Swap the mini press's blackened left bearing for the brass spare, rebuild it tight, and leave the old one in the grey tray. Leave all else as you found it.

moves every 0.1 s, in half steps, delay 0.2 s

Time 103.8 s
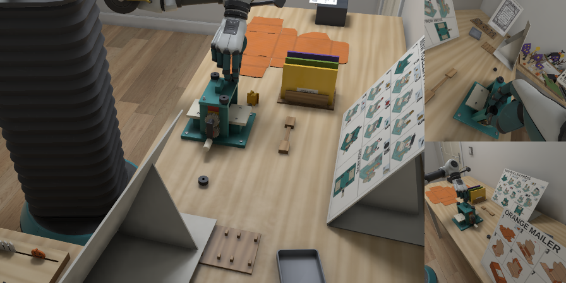C538 R514646510500600500481500402015t517532624i524561625m506563625r490540563l479539556e437609547

R496500501500390500500
R496500501500388500500r500501497l500501498
R496500501498386499500
R496498501498386499500
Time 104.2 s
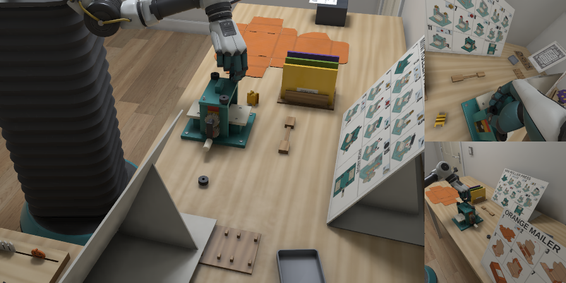C538 R514646510500600501554501416014t517532624i524560624m507562625r490540560l479540554e423622542

R496498499499386498500i499493498r500501498l500501498
R498500499501386498500
R498498499501384498500
R498498499501386498500t498518494m499491497r499501499
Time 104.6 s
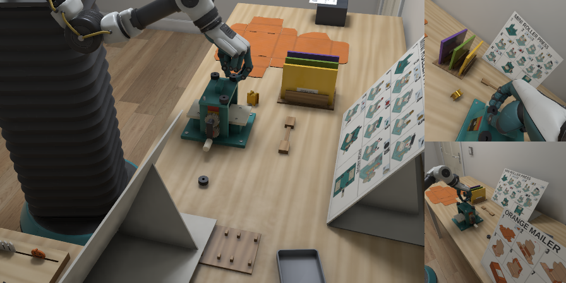C538 R514646510499600500596501473014t517532624i524560624m507562625r490541558l478541552e417625531

R498500499501388498500
R500500500501392498500
R500498500501402498500
R500498500501408498500t497516495m500492497r500501500
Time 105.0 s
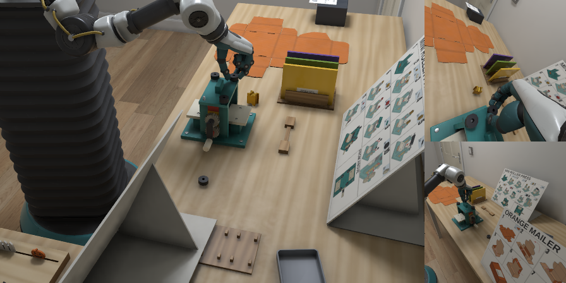C538 R513646510499600500579501561014t516532624i524560625m506562625r490542556l478541551e424615512

R499498502501434498500t499507498i499497499m500496499
R501494502500466500500t500499500i500501500m500501500r500499500
R499494502500514500500t500497500i500503500m500503500r500499500
R499496502501556498500t499496500i500504500m500505500
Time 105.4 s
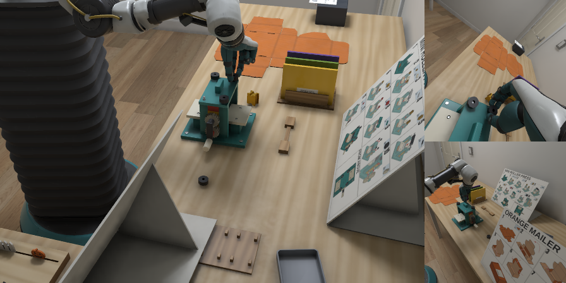C538 R513646509500600500535500594015t517531624i524561625m506562625r490543556l478541551e435603513

R498496501499582498500t498494500i500507500m500506500r500499502l500499502
R497496503498596499500i500507500m500504500r500499506l501498505
R496496505500604500500t499497500l500499504
R498496506501608498500i500501501
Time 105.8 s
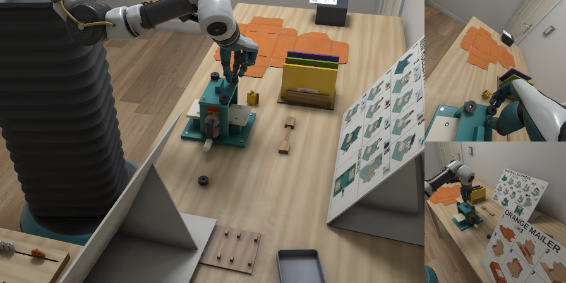C538 R514646509500600500572501570027t516526625i524567625m506568625r490541558l478541552e422616513

R499496504498610499500r500500502l500500502
R499498504498610499500r500500502
R499498504498612499500r500500502
R499498502498612501500r500500502l501500502
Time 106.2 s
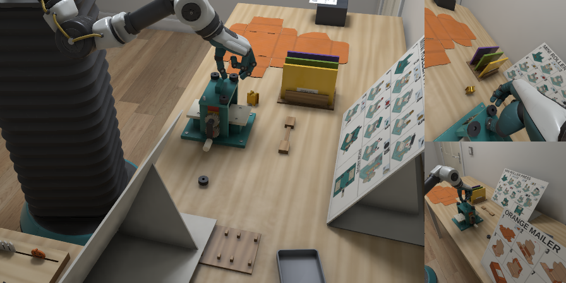C538 R513645509500600501600500496030t515524625i524570626m506569625r490541563l478540556e416625527

R499496502498610501500r500500502
R499496504498612501500
R499496504499612502500t500506500i500493500m500495500l500499501
R499496504499610502500
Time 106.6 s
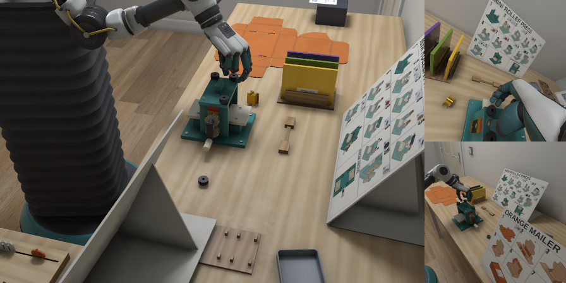C538 R513646509501600501564500423030t515524625i524569626m506569625r490541565l479540558e424622543

R499496504498608501500t500506500i500493500m500495500l500500501
R499496504498594501500t500505500i500493500m500495500
R498494501499582502500t499500500i499498500m500495500
R496496501499570502500t500502499i499497499m500499499
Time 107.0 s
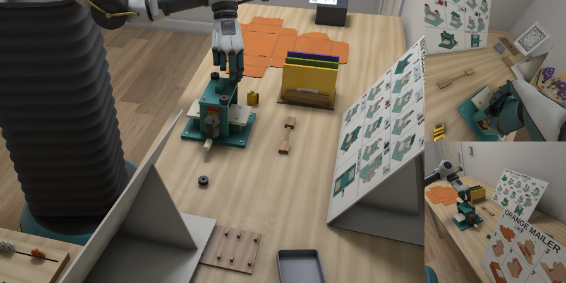C538 R514646510501600501498501400020t515529625i524563626m506564625r490541566l478539559e435612547

R495498503499544502500t501510497i499495498m500496498r500500499l501500499
R494498505500512500500t502518495i499492497m499494497r500500497l501500497
R494500505502474501500t503520494i498491497m499491496
R494498505502446501500t503518494r500500497l501500497
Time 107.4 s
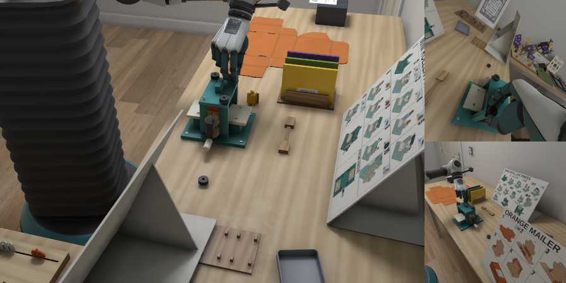C538 R514646509500600499450499413016t514531624i524560626m507563625r490541565l479539559e447596546

R495498503500428500500t501518494i498490497m499490496r500500497l501500498
R495498503500412500500l500500498
R495498503500400500500r500500497l500500498
R496498501500394500500
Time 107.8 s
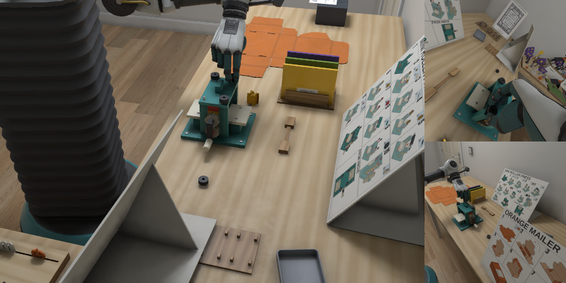C538 R514646510500600500481500402014t517532624i524561626m506562625r490540562l479539556e439607547

R496498501500394500500t498517494r500501497l500501498
R496498501499392498500
R496498501499392498500
R496498501498392499500t498518494m500492497r500501498l500501498
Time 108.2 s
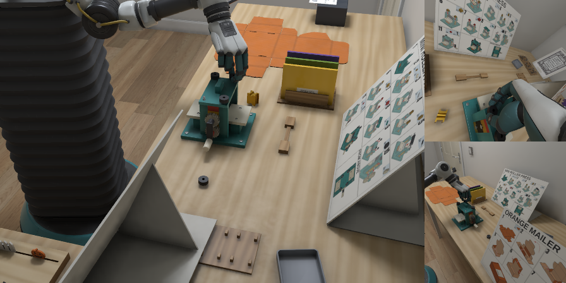C538 R514646510499600501561501421014t517532624i524560626m506562625r490541558l479540553e422623541

R496498499500392500500
R496498499501392498500
R496498499501392498500r499501499l500501499
R498498499501394498500
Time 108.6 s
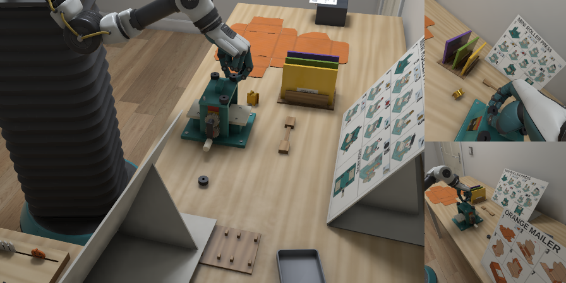C538 R514646510499600501599501488014t516531624i524560626m506562625r490542556l478541551e417624525

R498498499501402498500t499513496i499494498m500494498r500501500
R498496499501438498500t500504499i500498499m500498499r501500500l500499500
R500494500499472498500t500499500i500501500m500501500
R499494502499490498500t500497500i500503500m500503500r500499500
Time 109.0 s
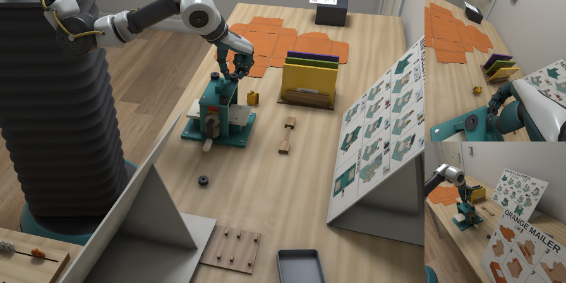C538 R513646510499600500583501555015t516531624i524560626m506562625r490543556l478542551e421617513

R498494501t499495500i500506500m500506500r500499501l501500501
Rt498493500i500510500m500507500r500497503l501500503
Rt498495500i500507500m500504500r500499506l501499503
Rt499499500l500498506
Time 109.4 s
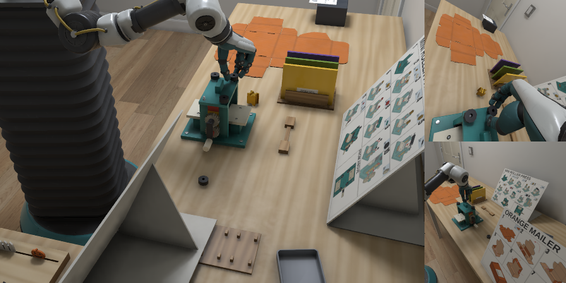C538 R513645509499600500579500561024t516527625i524565626m506567625r490542556l478541551e422616513

Ri499500500r500500503l500499504
R499496504r500500502l500500503
Ri500499500r500500502l500500502
hold
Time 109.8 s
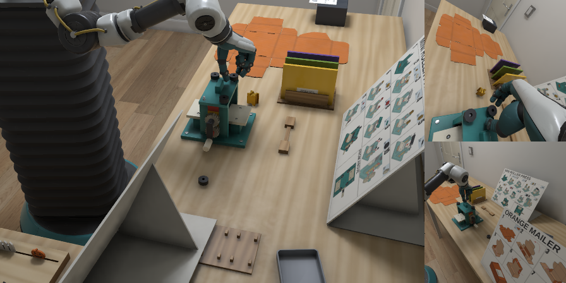C538 R513645509500600500579500561031t515524625i524570626m506569625r491540562l478539557e422616513

Rr500500502
Rr500500502l501500501
hold
R498496501500526500500
R498498501500568500500
R497498503500596500500
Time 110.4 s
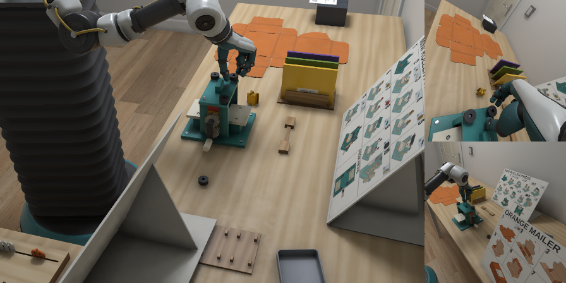C538 R514645509500600500581500559030t515524625i524569626m506569625r491540565l479539559e421617513

R498496506498606499500
R501494504498606499500
R499496504498604499500
R499496502498604499500
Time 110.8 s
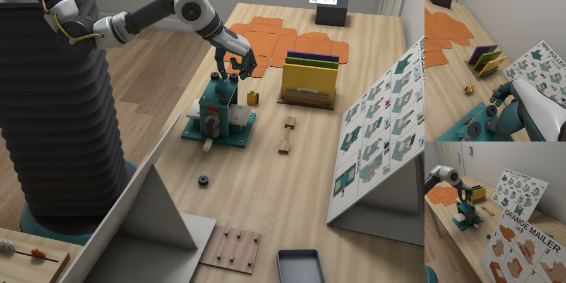C538 R513646510500600501600501493030t515524625i524569626m506569625r491540565l479539559e417625528

R499496502498606501500
R499496502498606501500
R499496504498604501500t500502500i500497500m500499500
R499496504498604501500t500506500i500494500m500495500
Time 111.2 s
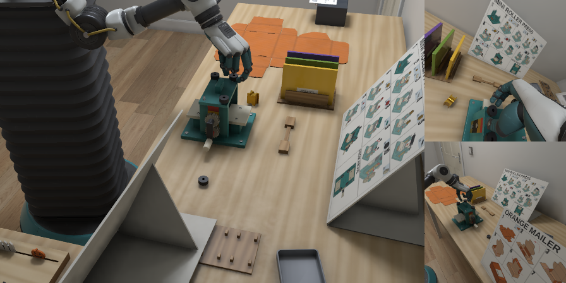C538 R514646510500600501566501425030t515524625i524569626m506569625r491540565l479539559e424622543

R499494502498604501500i500493500
R499494502498596501500t500505500i500493500m500495500
R498494501498582501500t500505500i500493500m500495500
R498494501500574500500t500505500i500498499m500495500
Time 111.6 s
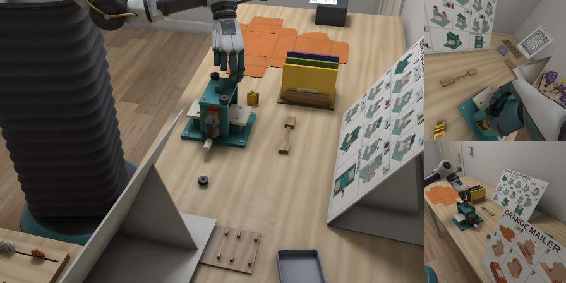C538 R514646510500600500495500400020t515529625i524563626m506565625r491540565l479539559e438608547

R495496503500554500500t500502499i499497499m500498499
R495498503500526500500t501509497i498494498m500495498r499500499l500500499
R497500503500488500500t502516494i498490497m499493496r499500497l500500497
R496500505502454501500t502519494i498489497m499491496
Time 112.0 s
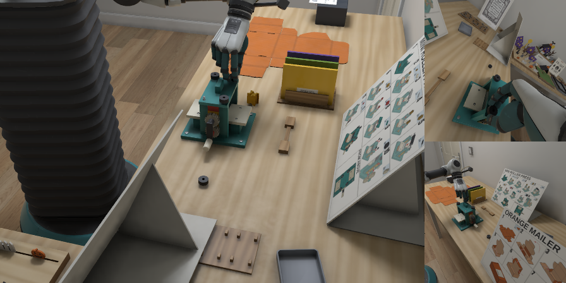C538 R514646509500600500452500412017t515531625i524561626m507564626r491540565l479539559e446596546

R494498505502436501500r500500497
R495498503500422500500i498489496r500500497l501501498
R497500503500406500500l501501498
R497498503501394498500r500500497l501501498
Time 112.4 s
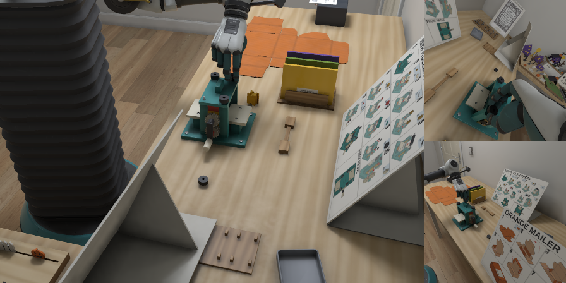C538 R514646510500600500482500402014t516532624i524560626m506563625r490540562l479539556e437609547

R496498501501390498500r500501497l500500498
R496498501498388499500
R498498501498386499500t500518494r500501498l500500498
R498498501501388498500
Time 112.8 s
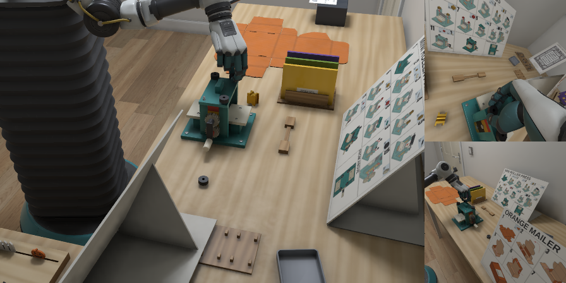C538 R514646510500600501556501417014t516532624i524560626m506563625r490541559l479540553e423622542

R498498501501386498500
R498498499501386498500i498491497r500501499l500501499
R498498499501384498500
R499498502501388498500
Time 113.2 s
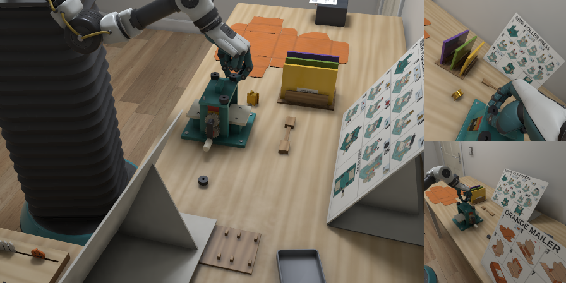C538 R514646510499600500599501486014t515532624i524559625m506562625r490541557l478540552e417624525

R500498500501390498500r500501499
R500498500501394498500
R500498500501400498500
R502498501501410498500
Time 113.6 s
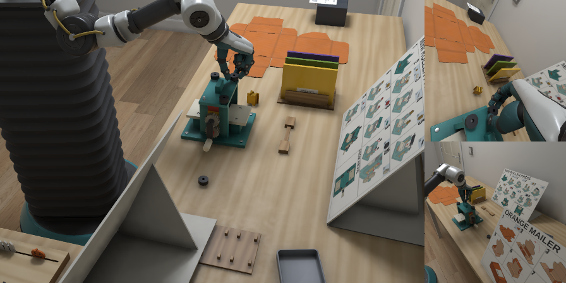C538 R513646510499600500578501562014t516532624i524559625m506562625r490542556l478541551e424614513

R501498502502440499500
R501498502501474498500
hold
hold
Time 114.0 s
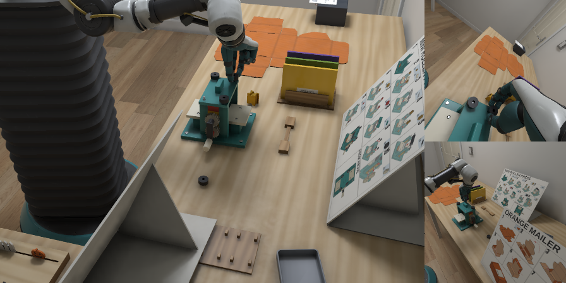C538 R513646510499600500536500593014t516532624i524559626m506562625r490543556l478541551e435604513

R501486502t499518494m500493497
R501472502501500498500t499517494
R501454496501504498500t499516495i499492498m500494498
R498446487500510500500t500515495
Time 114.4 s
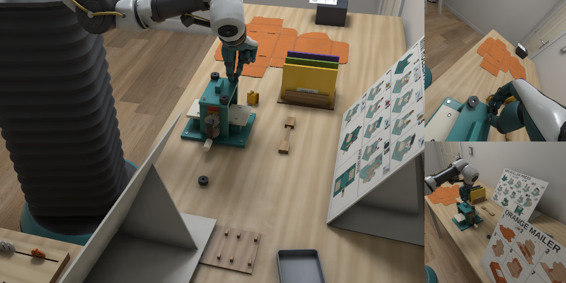C538 R513645510499600500535500594014t515532624i524559626m506563625r490543556l478541551e435603513

R493460467500526500500t501515495
R493480444498544499500t502514496m499492497
R492494427500556500500i498493498
R492496421501562498500t503514496
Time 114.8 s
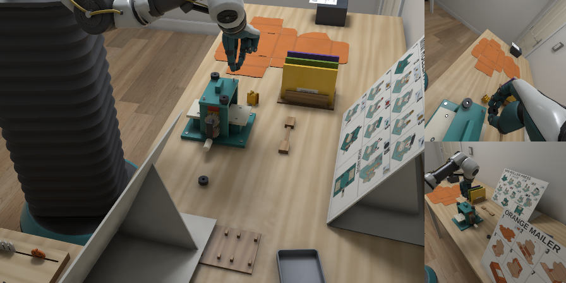C538 R513636504499600500548500588014t513532624i525559626m506564626r490543556l478541551e431604507

R491500416499564498500
R492506419498564499500
R492524419500564500500
R494544419500564500500
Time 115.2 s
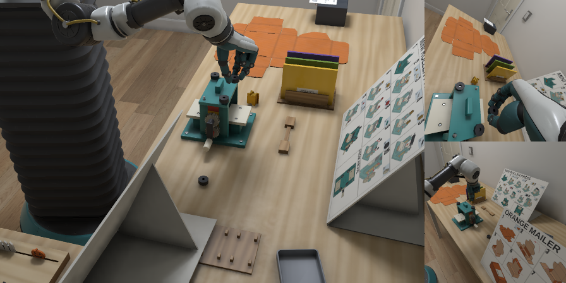C538 R512637486500600500582500557015t514532624i524559626m506564626r490543556l478541551e421607497

R493562417498564499500
R492570419498562499500
R490574420498564499500
R492572421498564499500
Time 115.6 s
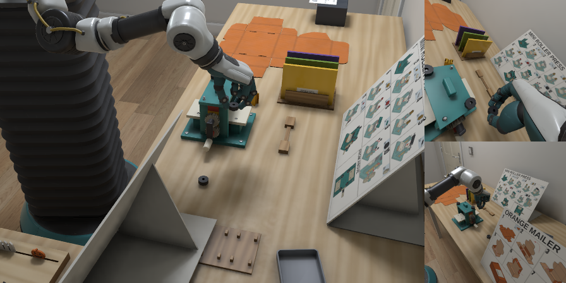C538 R511648468500600501599500512015t514532624i524559626m506563626r490543556l478541551e415610495

R493572423498562499500
R495570426498558499500
R493564444498544501500
R495556467498530501500
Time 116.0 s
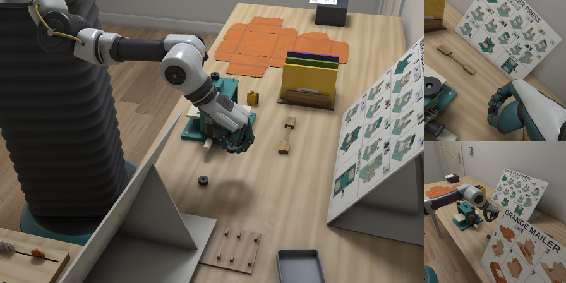C538 R510664450500600502594500466014t514532624i524559626m506563626r490543556l478541551e419609498

R496540486496516499500
R498522501
R496508505
hold
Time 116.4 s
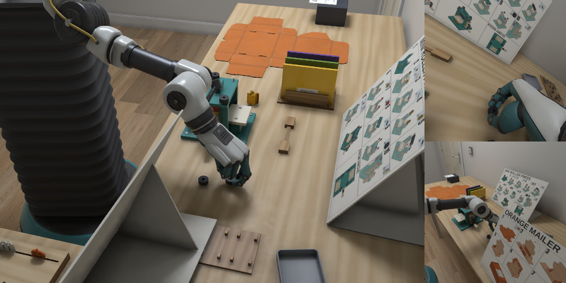C538 R509675442500600501586500449014t514532624i524559626m506563626r490543556l478541551e427605502

R496498505499500502500
Rt503514496i498493497
hold
Rt502511497i499494498m500495498
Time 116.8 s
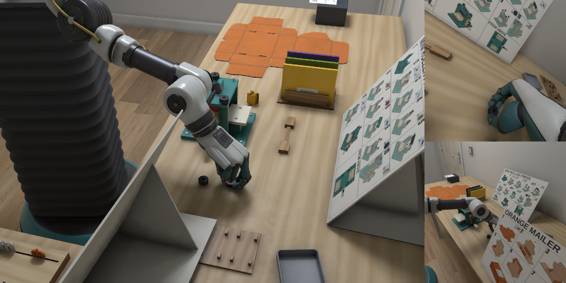C538 R510676443500600500586500449014t514532624i524559626m506563626r490543556l478541551e428604502

Rt500504499i500498500m500498499
Rt499499500i500501500m500501500
Rt499497500i500503500m500503500
Rt500495500i500505500m500505500
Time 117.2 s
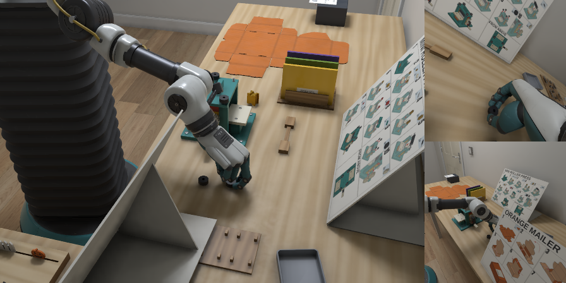C538 R510676443500600500586500449015t515531624i524560626m506563625r490543556l478541551e428604502

Rt501492500i500512500m500508500r500500503l500499501
Rt501495500i500508500m500504500r500499504l501498505
R495492503t501498500i500504499m501501500r500498507l500499504
Rr500499504l500499503
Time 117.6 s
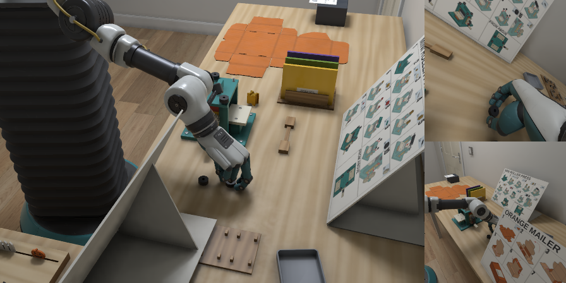C538 R510676443500600500586500449030t514525624i524568626m506570625r490543557l478541552e428604502

Rr499501503l500500502
R497492503r500500502
Rr500500502l501500502
R497490503
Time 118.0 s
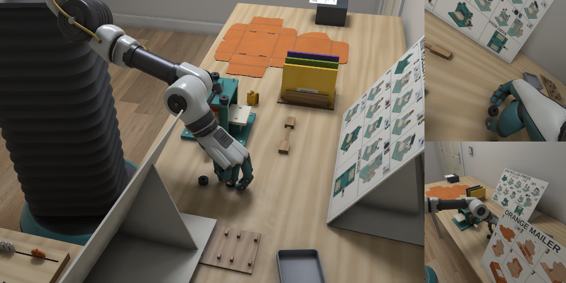C538 R509676443500600500586500449031t515524624i524570625m507570625r490542563l478540556e427604502

R495480503r500499501l500500502
R494466505r500499501
R495450517500506500500r500499501
R493438531500512500500
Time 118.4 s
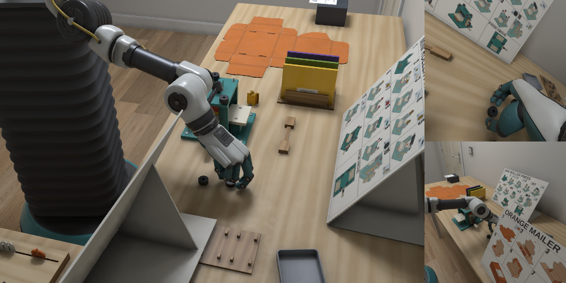C538 R509673443500600500586500449031t515524624i524570625m507570625r490541565l478539558e424606501

R493430546500518500500r500500501
R492422564500526500500
R492418579500532500500
R490418585502536501500
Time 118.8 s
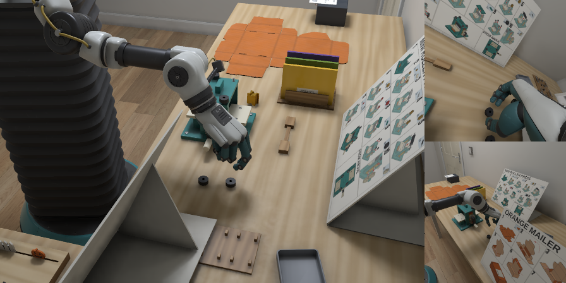C538 R508660450500600500580500440031t515524624i524570625m507570625r490540566l478540559e416614502

R491422587502538501500
R490424593500538500500
R490438597499540502500
R490460607501544502500
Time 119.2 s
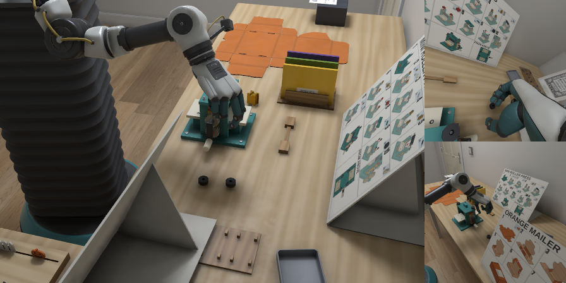C538 R506644468501600500561499421031t515524624i524570625m507570625r490540566l478540559e417619512

R488480613501548502500
R487490617502550501500
R489494616500548500500
R490498607499544502500
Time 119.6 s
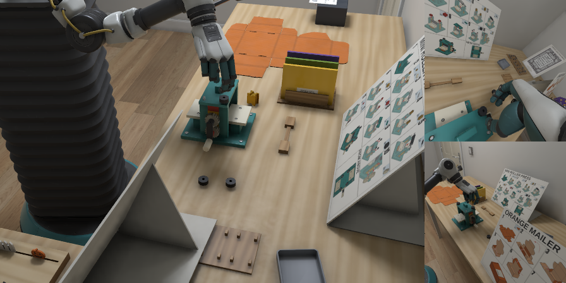C538 R504637490501600500530500405031t515524624i524570625m507570625r490540566l478540559e424621533

R491502589501536502500
R493510558501522502500
R495514530499512502500
R499508512
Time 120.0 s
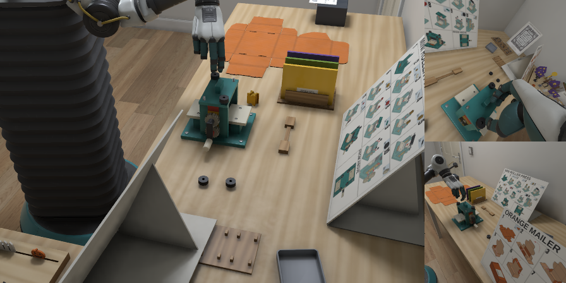C538 R502637511501600500501500400031t515524624i524570625m507570625r490540566l478540559e428619549

hold
hold
hold
R497502503501512498500
